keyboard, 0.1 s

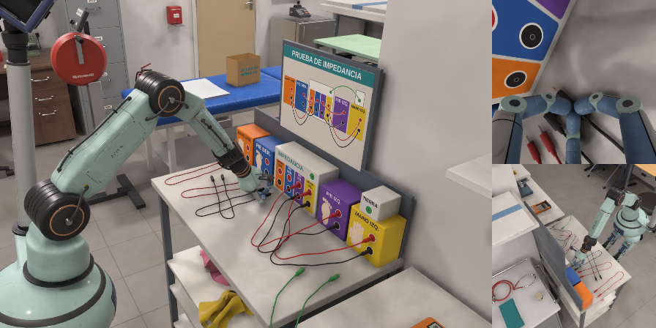R 72 811 1294, 48 83 29, -71 56 -43, 6, tips 0 -13 131, 9 4 132, -9 4 133. Camera 1677, 0 47 88, 100 -1 0

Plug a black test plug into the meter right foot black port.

> r7 x6
